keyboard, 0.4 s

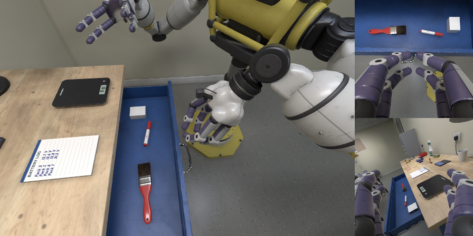R -294 331 719, -15 8 -99, -93 33 17, 202, tips 29 -117 235, 29 116 235, -29 116 235, -29 -116 235. L 75 527 330, -47 88 -5, -11 0 99, 13, tips 29 19 235, 29 -20 234, -29 -19 234, -29 19 234. Camera 692, 2 80 60, 100 -3 0

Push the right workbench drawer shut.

L> d26 f46 s41 x1
